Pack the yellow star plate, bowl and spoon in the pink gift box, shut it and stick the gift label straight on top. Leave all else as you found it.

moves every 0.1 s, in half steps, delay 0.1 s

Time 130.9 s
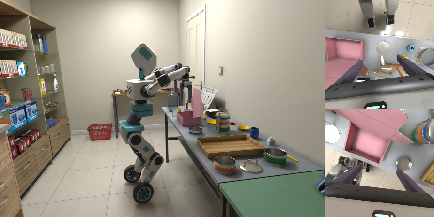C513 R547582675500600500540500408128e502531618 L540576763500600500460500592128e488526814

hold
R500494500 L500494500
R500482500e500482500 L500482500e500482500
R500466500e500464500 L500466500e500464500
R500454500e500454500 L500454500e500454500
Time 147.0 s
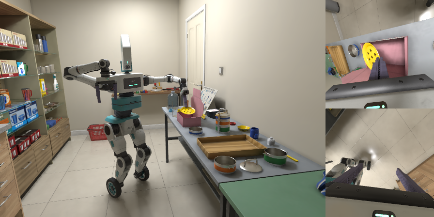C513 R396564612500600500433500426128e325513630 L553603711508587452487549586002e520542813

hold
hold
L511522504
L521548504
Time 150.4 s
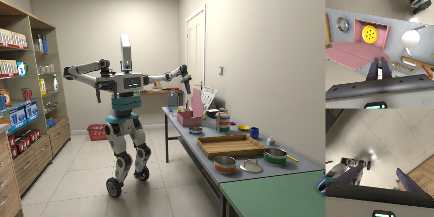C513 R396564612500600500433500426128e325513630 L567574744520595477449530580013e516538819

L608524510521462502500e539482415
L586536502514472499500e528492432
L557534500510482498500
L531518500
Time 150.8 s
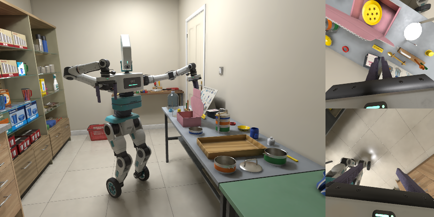C513 R396564612500600500433500426128e325513630 L587576748520598496427518566013e524533802

L510506498502498498500
hold
hold
hold
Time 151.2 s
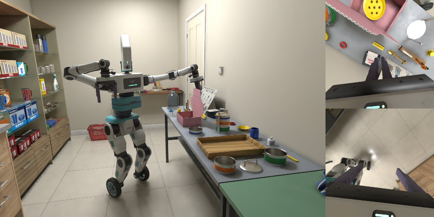C513 R396564612500600500433500426128e325513630 L591578748521598499425517564013e525533799

B505500494
B512500484
B520500472
L501502494 B527499461
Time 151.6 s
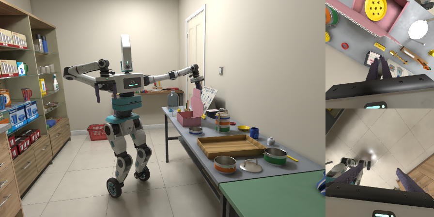C513 R395564611500600500431500427128e325513631 L593578743522598498427518566013e528533795

R498500498 B534498451
L501500496 B540498442
L501500496 B545497435
B548497429
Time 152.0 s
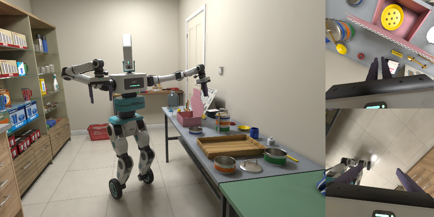C513 R386564603500600500421500438128e319514632 L601578705521598495437517575013e545533766

B551496425
B553496423
L500500498 B553496423
B552497424
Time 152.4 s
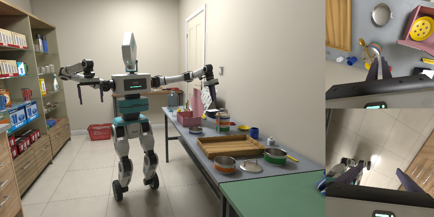C513 R371564593500600500410500457128e312514637 L603578644519598491455517588013e562533716

R498500502 B549497427
B546497432
B542497439
R500500500 L500498502 B536498447
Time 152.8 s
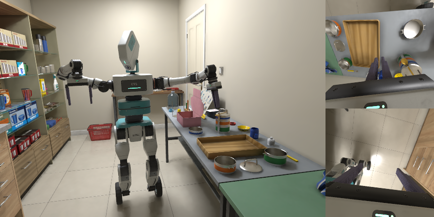C513 R354564587500600500402500478128e306514643 L592578585517598487476517596013e567533665

B530499456
L501498504 B523499466
L501498504 B515499478
R500500500 L501498504 B507500490
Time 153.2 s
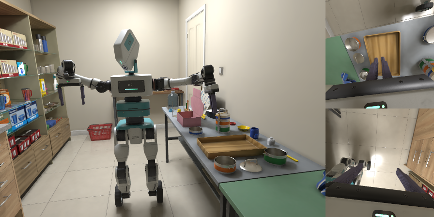C513 R343564585500600500400500492128e304514647 L578578550515598485489517598013e565533633

R502498502 L503498506 B505500502
B511500515
B523501528
R501504494 L501504496 B535502540
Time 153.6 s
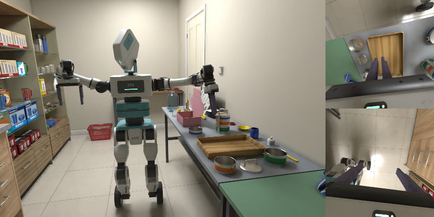C513 R343564582500600499400500492128e304513644 L578578548515598484489517598013e565533630

B544502551
B551503561
R502500498 L502500502 B557503568
L502502502500498502500 B561504573
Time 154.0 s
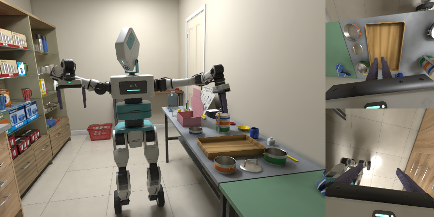C513 R360564551500600500403500477128e312513607 L598578553517598487475517595013e573533632

B563504575
B562504574
B560504572
B556504567
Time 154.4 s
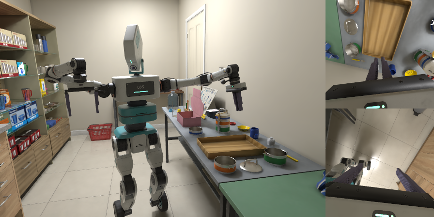C513 R394565510500600500410500456128e335513554 L625578566519598491453517587013e583533638

B550503560
B542503551
L498498500 B533502541
R496498503 B523501528
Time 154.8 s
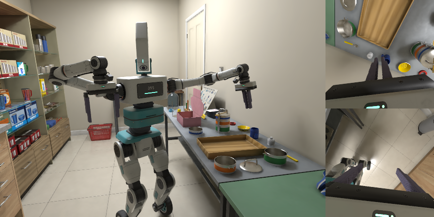C513 R429565484500600500420500440128e362512516 L645578581520598495438517576013e590533644

L498498498 B512500515
R494500503
hold
L500498500
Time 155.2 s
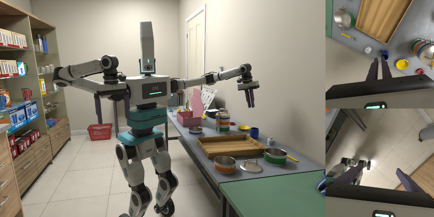C513 R440565477500600500423500436128e372513505 L651578586520598496434517573013e592533646

hold
hold
hold
hold
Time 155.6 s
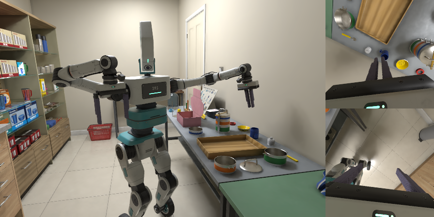C513 R439565478500600500423500436128e371513506 L651578586520598496434517573013e592533645

L505514515504492499540
L509532535508484501540
L516554562513474502540
L519570582516464501540
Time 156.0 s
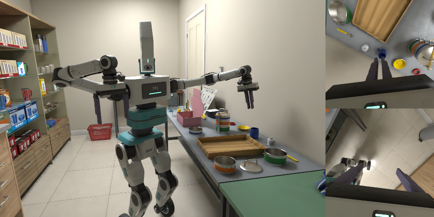C513 R439565478500600500423500436128e371513506 L652583591520598501428514568013e592534646

L523576589520460500540
L521576590520460500540
L521576592520460500540
L521576592520460500540
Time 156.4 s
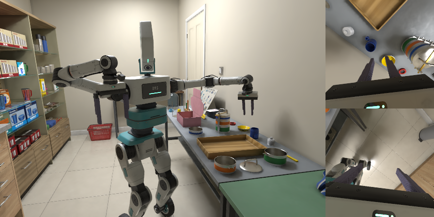C513 R439565478500600500423500436128e371513506 L656599610516596521411505545053e592539649

L520576588520460500540
L518572584518462499540
L512556565514470499524
L508536543510480500500
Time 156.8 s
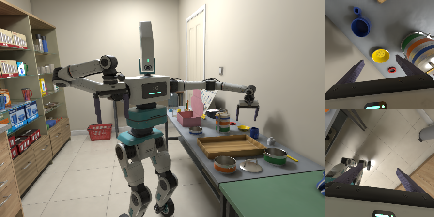C513 R439565478500600500423500436128e371513506 L660615629507592538402500517124e593544645

L504516520506492499500
L501504506
hold
L502500500
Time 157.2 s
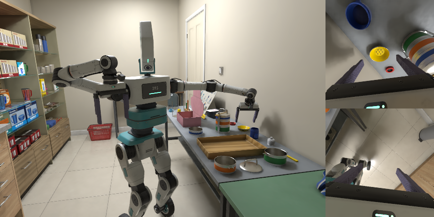C513 R439565478500600500423500436128e371513506 L661619634505591542401500511124e593546642

hold
hold
L502522510
L502546520
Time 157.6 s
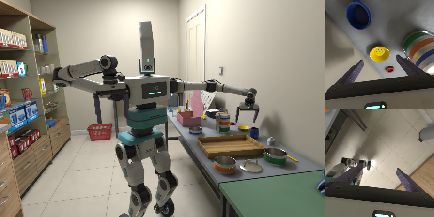C513 R439565478500600500423500436128e371513506 L661619633505591542401500512124e593546642

L503562528
L503564528
L502554524
L503538518
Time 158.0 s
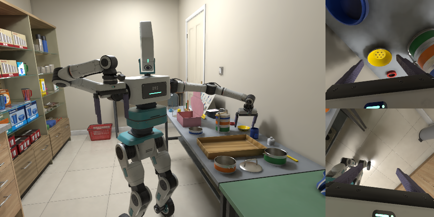C513 R439565478500600500423500436128e371513506 L662632639505591542401500512124e593551642

L501518508
L500504502
hold
hold
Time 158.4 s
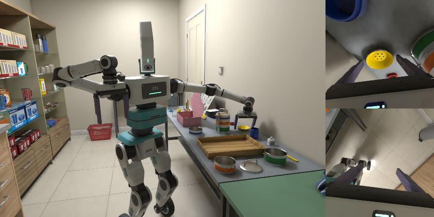C513 R439565478500600500423500436128e371513506 L662636641505591542401500512124e593554641

L500500500500498500500
hold
L500500500500500500465
hold
L500500500
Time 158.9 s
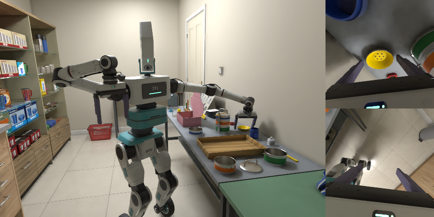C513 R439565478500600500423500436128e371513506 L662636641505591542401500511124e593554641

hold
hold
hold
hold
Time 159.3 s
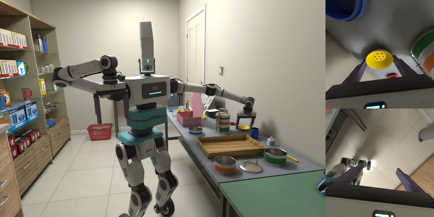C513 R439565478500600500423500436128e371513506 L662636641505591542401500511097e593554641

hold
L500488500
L500468500500500500490
L500442500
L500416500
